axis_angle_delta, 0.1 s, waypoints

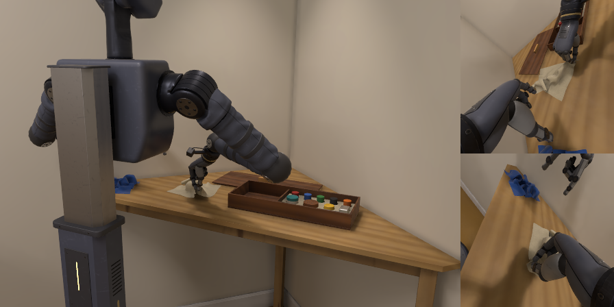R 420 -44 53, 0 0 -100, 46 89 0, 0, tips 14 40 123, 17 55 124, 7 45 63, -10 43 56, -22 42 51. L 450 180 160, -1 0 -100, -66 75 0, 63, tips 15 7 124, 16 -99 125, 6 -44 75, -10 -40 66, -21 -39 60. Base. Camera -895 -743 550, 89 38 -24, 40 -92 1

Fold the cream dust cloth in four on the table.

right position: 0.0 0.0 0.0; rotation: 0.46 -0.26 -0.85 0.8; thumb: 0.3 1.7 -0.7; index: 0.3 -1.6 -0.7; middle: 0.0 0.0 0.0; ring: 0.0 0.0 0.0; little: 0.0 0.0 0.0
left position: 0.5 -1.6 -1.3; rotation: 0.00 0.00 -1.00 5.5; gripper: 5.2; thumb: 0.0 -1.0 0.2; index: 0.0 1.0 0.2; middle: 0.0 0.0 -0.2; ring: 0.0 0.0 -0.2; little: 0.0 -0.1 -0.2
base: 0.0 0.0 0.0
